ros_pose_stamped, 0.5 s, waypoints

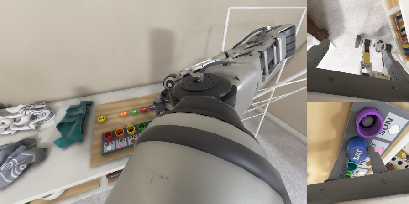R 169 -393 60, 7 25 -96, -96 27 0, 40. L 361 271 305, 0 0 -100, 0 -100 0, 110. Base. Head -66 43. Camera 73 -74 492, 30 -67 -68, -91 -41 0
right_pose: {position: {x: 0.1690, y: -0.3930, z: 0.0598}, orientation: {x: -0.601, y: 0.788, z: 0.079, w: 0.108}}
right_gripper: {position: 0.0401}
left_pose: {position: {x: 0.3609, y: 0.2707, z: 0.3046}, orientation: {x: 1.000, y: 0.001, z: 0.001, w: 0.001}}
left_gripper: {position: 0.1100}
base: {forward: 0.0000, left: 0.0000, turn_left: 0.000}
head: {pan: -1.153, tilt: 0.751}

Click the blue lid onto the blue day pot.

right_pose: {position: {x: 0.1681, y: -0.3934, z: 0.0582}, orientation: {x: -0.601, y: 0.789, z: 0.080, w: 0.103}}
right_gripper: {position: 0.0280}
left_pose: {position: {x: 0.3616, y: 0.2692, z: 0.3053}, orientation: {x: 1.000, y: 0.001, z: 0.000, w: 0.000}}
head: {pan: -1.150, tilt: 0.751}
